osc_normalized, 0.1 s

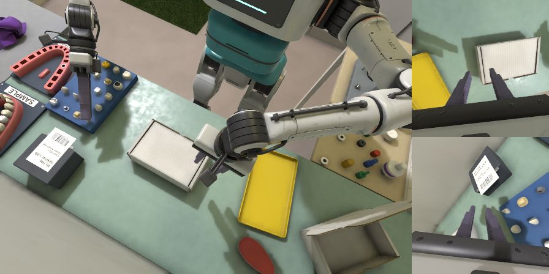R 563 -275 929, 70 39 -59, -36 -52 -77, 28. L 519 106 954, 0 -18 -98, 2 -98 18, 48. Camera 705 143 1541, -39 -13 -91, -49 87 9

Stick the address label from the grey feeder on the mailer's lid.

[0.032, -0.026, -0.003, 0.046, -0.024, -0.098, 0.29, 0.003, 0.002, 0.003, -0.004, 0.001, -0.001, 0.83]
